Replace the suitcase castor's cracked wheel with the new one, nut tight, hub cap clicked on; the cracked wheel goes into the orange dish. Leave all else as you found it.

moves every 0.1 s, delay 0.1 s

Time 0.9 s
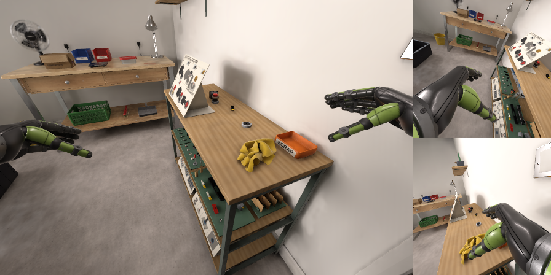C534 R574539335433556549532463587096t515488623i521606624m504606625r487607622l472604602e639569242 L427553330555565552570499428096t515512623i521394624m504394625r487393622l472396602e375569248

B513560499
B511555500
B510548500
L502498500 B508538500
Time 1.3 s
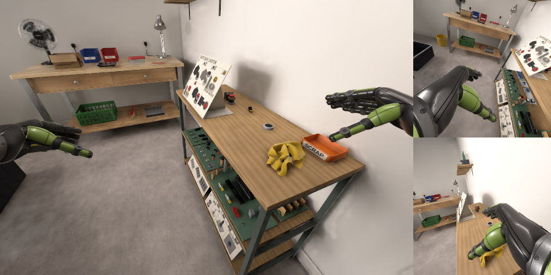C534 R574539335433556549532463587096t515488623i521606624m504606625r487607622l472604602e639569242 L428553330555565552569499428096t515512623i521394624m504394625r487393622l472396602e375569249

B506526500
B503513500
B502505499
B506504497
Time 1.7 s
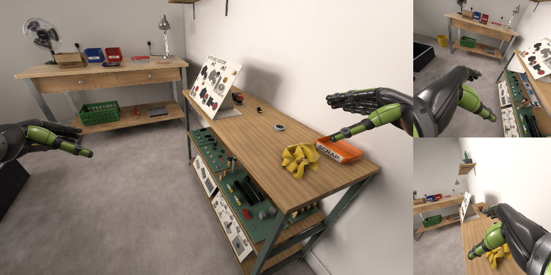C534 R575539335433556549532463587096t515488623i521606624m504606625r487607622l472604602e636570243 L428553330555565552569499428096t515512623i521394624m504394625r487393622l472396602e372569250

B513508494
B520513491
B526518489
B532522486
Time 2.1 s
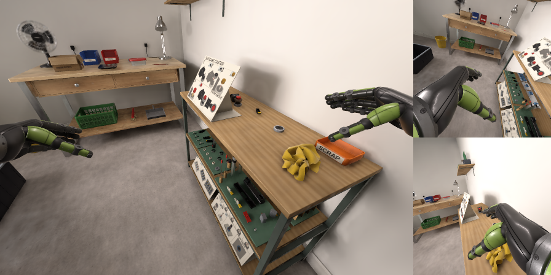C534 R574539335433556549532462587096t515488623i521606624m504606625r487607622l472604602e636569243 L427553331555565552570499428096t515512623i521394624m504394625r487393622l472396602e372569248

B538525483
B542527481
B547530480
R499500501 B551533478
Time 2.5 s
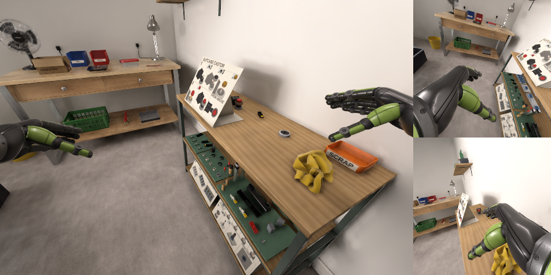C534 R574539335433556549532463587096t515488623i521606624m504606625r487607622l472604602e635569243 L427553331555565552569499428096t515512623i521394624m504394625r487393622l472396602e372569250

B554536476
B556537475
B559538474
B561539473
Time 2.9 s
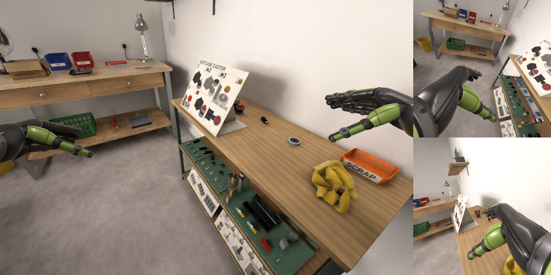C534 R574539335433556549532463587096t515488623i521606624m504606625r487607622l472604602e638569241 L428553330555565552569499428096t515512623i521394624m504394625r487393622l472396602e374569245

B561540473
B561540473
B560539473
B558538474
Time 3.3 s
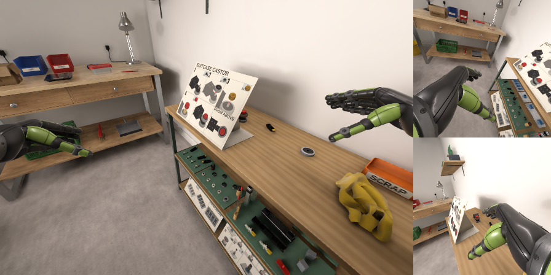C534 R574539335433556549532463587096t515488623i521606624m504606625r487607622l472604602e638569241 L428553330555565552569499428096t515512623i521394624m504394625r487393622l472396602e374569245

B556537475
B554535476
B550533478
B546530480
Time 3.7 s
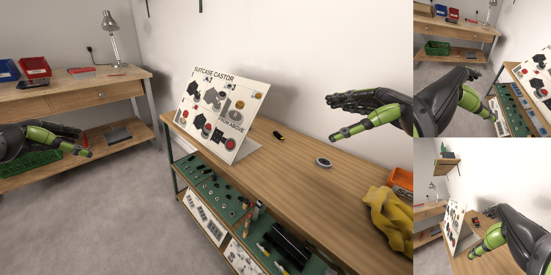C534 R574539335433556549532463587096t515488623i521606624m504606625r487607622l472604602e638569241 L428553330555565552569499428096t515512623i521394624m504394625r487393622l472396602e374569245

L501499499 B541527482
B536524484
B531521486
B525517489
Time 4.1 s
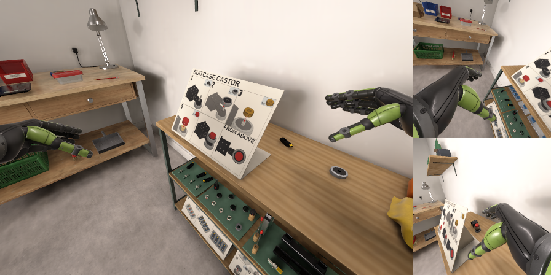C534 R574539335433556549532463587096t515488623i521606624m504606625r487607622l472604602e636569242 L428553330555565552569499428096t515512623i521394624m504394625r487393622l472396602e372569249

B519512492
B512508494
B506504497
hold
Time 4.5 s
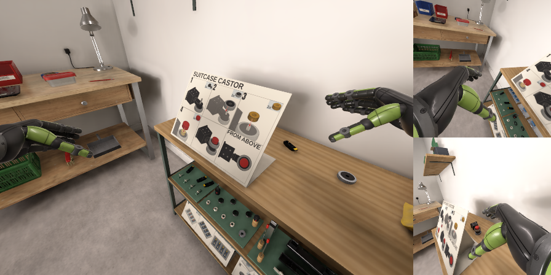C534 R574539335433556549532463587096t515488623i521606624m504606625r487607622l472604602e636569242 L428553330555565552569499428096t515512623i521394624m504394625r487393622l472396602e372569248

hold
hold
hold
hold
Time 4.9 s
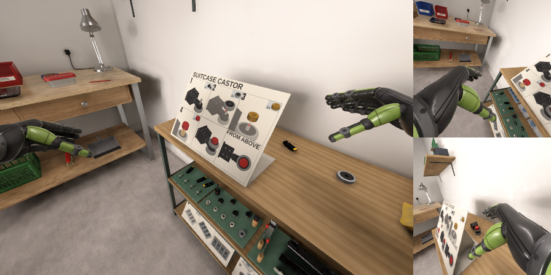C534 R574539335433556549532463587096t515488623i521606624m504606625r487607622l472604602e635569243 L428553330555565552569499428096t515512623i521394624m504394625r487393622l472396602e372569249

R500499501
R500495500e500496500 L500495500e500496500
R500489500e500490500 L500489500e500489500
R500483500e500483500 L500483501e500483500
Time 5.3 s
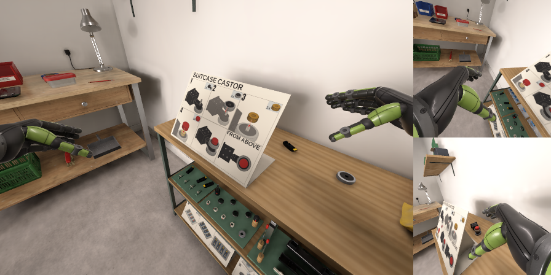C534 R574539335433556549532463587096t515488623i521606624m504606625r487607622l472604602e636570243 L428553330555565552569499428096t515512623i521394624m504394625r487393622l472396602e372570249

R500478501e500478500 L500478501e500479501
R500473501e501474501 L500473500e500476503
R499475500e501476501 L500475500e500478502
R500479500e500479500 L500479500e500480501
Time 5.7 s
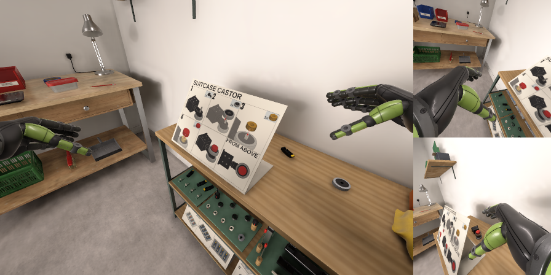C534 R574537335433556549532463587096t515488623i521606624m504606625r487607622l472604602e636567243 L428551330555565552569499428096t515512623i521394624m504394625r487393622l472396602e372568250

R500480500e500480500 L500480500e500480500
R500480500e500481500 L500481500e500481500
R500481500e500482500 L499481501e500482500
R500482500e500483500 L500482501e500482500
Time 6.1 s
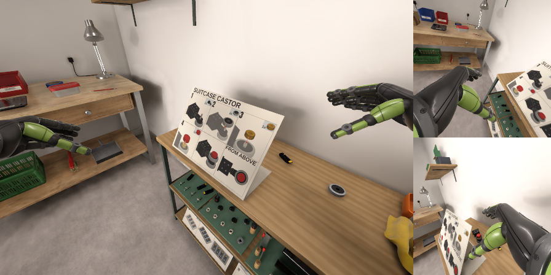C534 R574537335433556549532463587096t515488623i521606624m504606625r487607622l472604602e636567243 L427551330555565552569499428096t515512623i521394624m504394625r487393622l472396602e372568250

R500482500e500483500 L500482500e500482500
R499482500e500483500 L500482500e500483500
R499481500e500482500 L500481500e500482500
R500481500e500482500 L500481500e500481499
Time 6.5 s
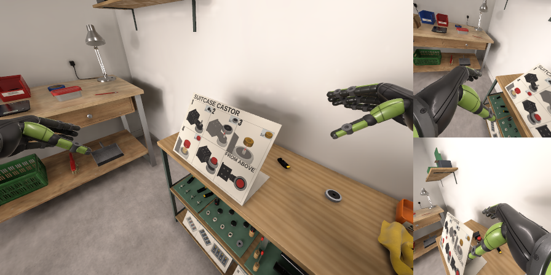C534 R574537335433556549532463587096t515488623i521606624m504606625r487607622l472604602e636567243 L428551330555565552569499428096t515512623i521394624m504394625r487393622l472396602e372568250

R500481500e500481500 L500481500e500481499
R500481500e500481500 L500481500e500481499
R500480500e500480500 L500480500e500481500
R500482500e500483500 L499482500e500482499
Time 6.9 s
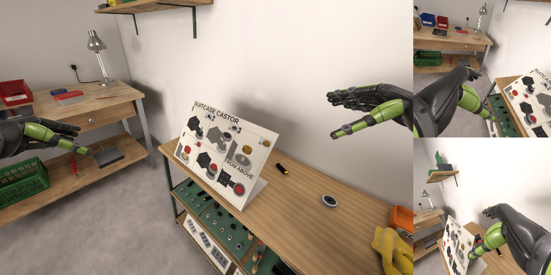C534 R574537335433556549532463587096t515488623i521606624m504606625r487607622l472604602e636568243 L428551330555565552569499428096t515512623i521394624m504394625r487393622l472396602e372569250

R500487500e499487500 L500487500e500485497
R500493500e499494499 L500493500e500491497
hold
hold
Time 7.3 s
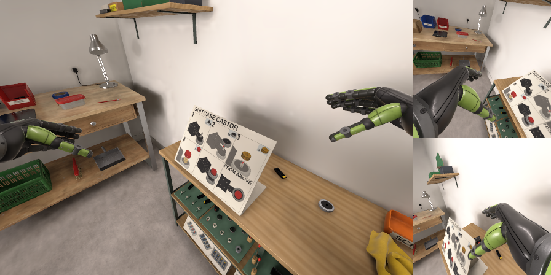C534 R574539335433556549532463587096t515488623i521606624m504606625r487607622l472604602e635569242 L428553330555565552569499428096t515512623i521394624m504394625r487393622l472396602e372569249

hold
hold
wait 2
Ri501500500m501500500r500484501l500495502
Ri502500500r500456492l502471507
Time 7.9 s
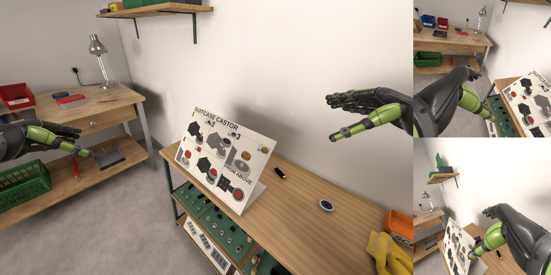C534 R574539335433556549532463587096t515488623i521606624m504606625r487604622l472603603e636569243 L428553330555565552569499428096t515512623i521394624m504394625r487393622l472396602e372569249

Rm502500500r502438465l506442491
Ri502500500r503451448l507441464
Rr503477457l505466455
Rr501496479l501493467
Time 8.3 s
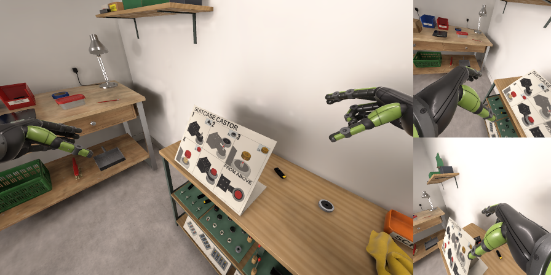C534 R574539335433556549532463587096t515488623i523605624m506606625r490540581l479540584e636569243 L428553330555565552569499428096t515512623i521394624m504394625r487393622l472396602e372569249

Rl500501486
Rr500501496
R501500501l500499497
R504502504499501501500r500500498
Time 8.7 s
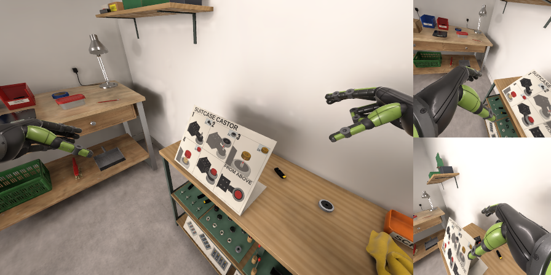C534 R574539335433556549532463587096t515488623i524605624m506606625r490540567l479539560e636569243 L428553330555565552569499428096t515512623i521394624m504394625r487393622l472396602e372569249

R510507510498503503500r500500499l500500499e499507501
R517512516498505504500e497513504
R522517522497506505500e496516506
R524524527496507506500e495518507
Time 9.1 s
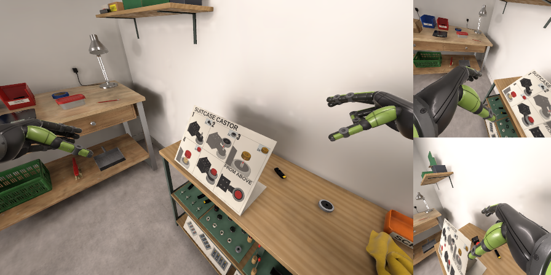C534 R580543340433554551538466586096t515488623i524605624m506606625r490540566l479539559e635572243 L428553330555565552569499428096t515512623i521394624m504394625r487393622l472396602e372569249

R525532531495508507500e493520509
R524541534493508507500e491522512
R521548536492508506500e490523514
R514555536491507504500e488523518
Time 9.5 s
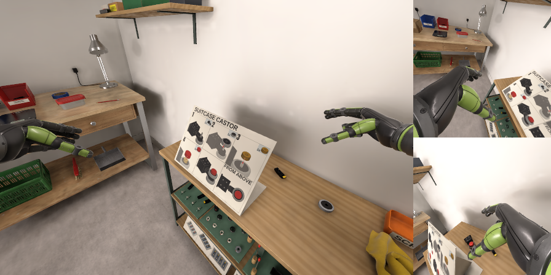C534 R591561356434553553551480584096t515488623i524605624m506606625r490540566l479539559e631583249 L428553330555565552569499428096t515512623i521394624m504394625r487393622l472396602e372569249

R507560535490506502500e486523520
R500562534490505501500
R492562531490503499500
R486560527491502497500
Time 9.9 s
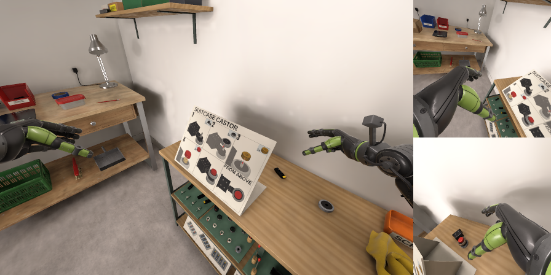C534 R591589370436559548556494582096t515488623i524605624m506606625r490540566l479539559e625592258 L428553330555565552569499428096t515512623i521394624m504394625r487393622l472396602e372569249

R482555524492501496500e484513522
R480549520493499495500e486509521
R481541515494499495500e488506519
R482533511495499495500e489506516
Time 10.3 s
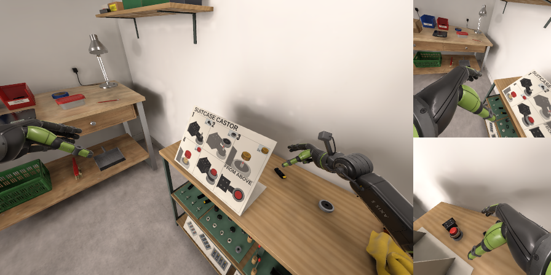C534 R583609378439568541555499583096t515488623i524605624m506606625r490540566l479539559e620595265 L428553330555565552569499428096t515512623i521394624m504394625r487393622l472396602e372569249

R486524508496499495500e491503513 L500499498
R490516504497499497500
R495507502499499498500
R499502500
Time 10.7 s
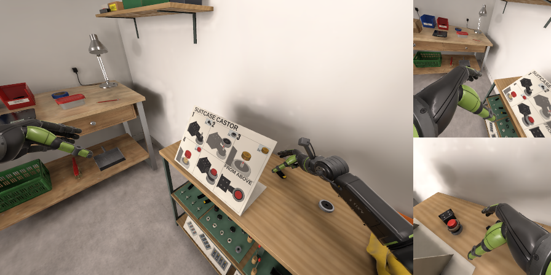C534 R578619381442573537554500584096t515488623i524605624m506606625r490540566l479539559e616597270 L428553330555565552569499428096t515512623i521394624m504394625r487393622l472396602e372569248

R501499499500500500500
hold
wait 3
R500498498
R500497498
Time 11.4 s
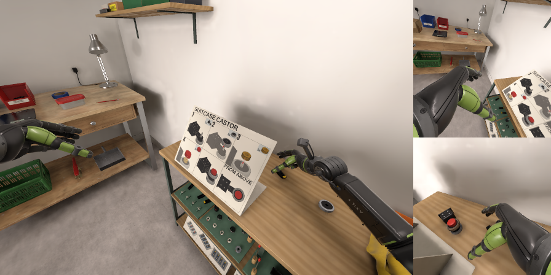C534 R578619381442573536554500584096t515488623i524605624m506606625r490540566l479539559e615597270 L428553330555565552569499428096t515512623i521394624m504394625r487393622l472396602e372569248

hold
hold
hold
R492501507500499499500t500508501i500489501m500492500
R483504514t500512501i500485501m500488500
